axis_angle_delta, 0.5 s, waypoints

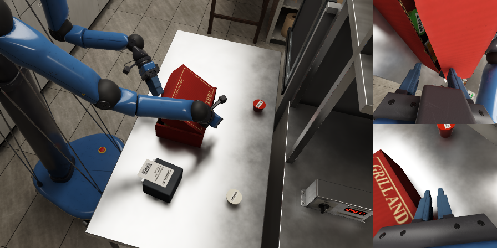R 709 -64 68, 42 46 -79, 74 -67 0, 15. L 458 16 126, 46 -68 -57, 32 -48 82, 59. Base. Camera 543 -824 1067, 3 59 -81, 100 2 6

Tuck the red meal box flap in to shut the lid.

right position: -0.9 0.3 -0.3; rotation: 0.24 0.82 0.52 0.2
left position: 0.1 0.0 0.0; rotation: 0.61 0.79 -0.04 0.3; gripper: 5.9
base: -0.1 0.0 0.0
